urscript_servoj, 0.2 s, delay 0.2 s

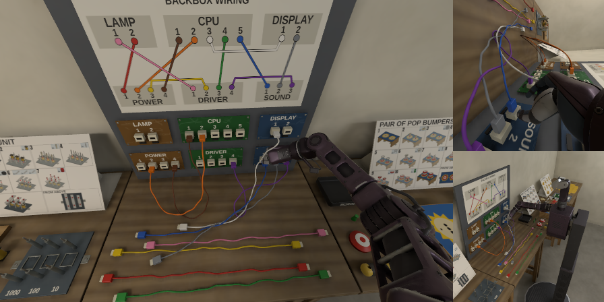R joints 52 42 -49 62 105 -58 -118, 620 -215 1005, 63 12 -77, -19 98 0, 17, tips 12 19 104, 13 60 105, 6 37 62, -8 34 55, -18 33 50. Torso joints 798. Base. Head -4 43. Camera 135 -9 1524, 73 -6 -68, -8 -100 0
servoj([0.9101, 0.7286, -0.8528, 1.0853, 1.8257, -1.0168, -2.0625])
rq_move(201)
set_thumb([0.012, 0.019, 0.104])
set_index([0.013, 0.060, 0.105])
set_middle([0.006, 0.037, 0.062])
set_ring([-0.008, 0.034, 0.055])
set_little([-0.018, 0.033, 0.050])
set_torso([0.798])
set_base([0.000, 0.000, 0.0000])
set_head([-0.0782, 0.7516])

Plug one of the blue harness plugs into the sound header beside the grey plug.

servoj([0.7901, 0.8645, -0.8406, 1.3798, 1.8232, -0.8929, -1.7132])
rq_move(202)
set_middle([0.006, 0.036, 0.062])
set_ring([-0.008, 0.034, 0.054])
set_little([-0.017, 0.033, 0.050])
set_base([0.000, 0.000, -0.0001])
set_head([-0.0792, 0.7516])
